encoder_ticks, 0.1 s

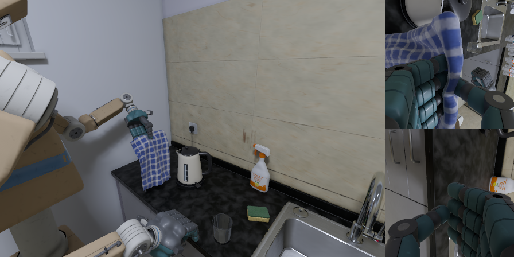R joints -39 6 118 21 -32 -10, 332 -314 919, 76 0 -65, 65 -9 76, 0, tips 0 -13 178, 43 7 183, 14 7 183, -14 7 183, -43 7 183. L joints 39 19 72 66 -104 104, 580 120 1121, -7 -70 -71, -7 -71 70, 0, tips 0 14 176, 43 -8 182, 14 -8 182, -14 -8 182, -43 -8 182. Torso joints 724. Camera -59 -652 1515, 76 55 -34, 58 -81 -3
1604,2119,3391,2282,1687,1929,0,0,-13,178,43,7,183,14,7,183,-14,7,183,-43,7,183,2487,2264,2869,2802,865,3234,0,0,14,176,43,-8,182,14,-8,182,-14,-8,182,-43,-8,182,724

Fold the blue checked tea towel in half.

1603,2118,3392,2282,1688,1929,0,0,-2,173,43,1,181,14,3,181,-14,3,181,-43,1,181,2424,2291,2969,2820,905,3317,0,0,-2,169,43,-1,179,14,-1,179,-14,-1,179,-43,-1,179,724
